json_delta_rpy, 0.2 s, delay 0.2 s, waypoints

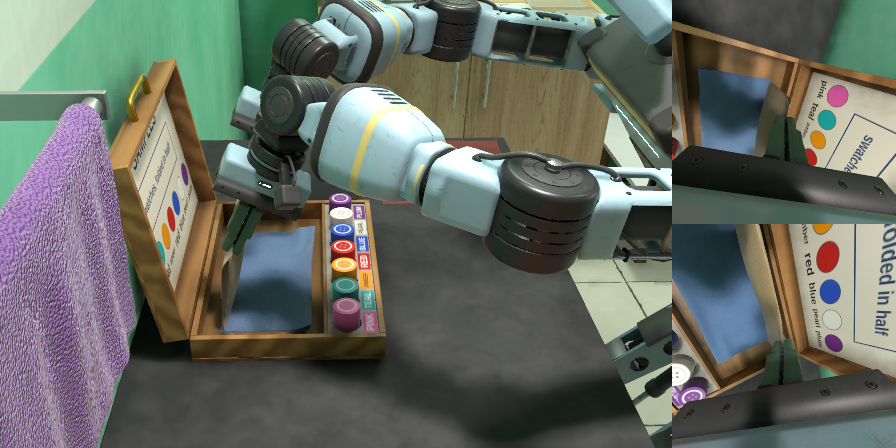R 730 -52 136, 44 0 -90, 90 -1 44, 2. L 734 131 134, 43 1 -90, 90 1 43, 2. Base. Camera 623 975 680, -2 -85 -53, -100 2 0

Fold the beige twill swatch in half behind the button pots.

{"right": {"position": {"x": -20.0, "y": -0.3, "z": -26.6}, "rotation": {"roll": 0.1, "pitch": 3.2, "yaw": 0.0}, "grip": 0.00}, "left": {"position": {"x": -21.3, "y": 0.2, "z": -27.1}, "rotation": {"roll": 0.1, "pitch": 3.1, "yaw": 0.0}, "grip": 0.05}}
